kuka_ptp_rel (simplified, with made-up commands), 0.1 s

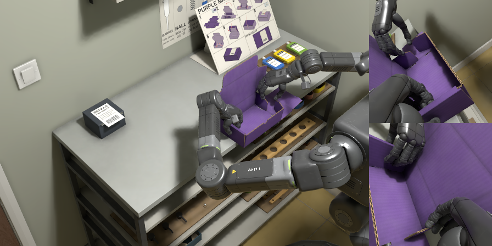R joints 59 48 -62 116 51 -60 20, 482 -123 968, 19 1 -98, 73 67 15, 33, tips 15 23 125, 21 71 125, 4 70 125, -12 71 122, -28 74 109. L joints 64 37 -61 89 94 -74 -46, 473 100 941, 0 0 -100, -1 100 0, 14, tips 16 -35 122, 21 -64 124, 4 -65 124, -12 -65 122, -27 -63 109. Torso joints 327. Base. Camera -369 1063 2177, 55 -48 -68, -68 -74 -3

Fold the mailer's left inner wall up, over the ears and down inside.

R: GRIP(33.8)
L: PTP_REL {A1 0.12, A2 -0.01, A3 0.03, A4 -0.19, A5 0.23, A6 -0.34, A7 -0.51}
L: GRIP(0.3)
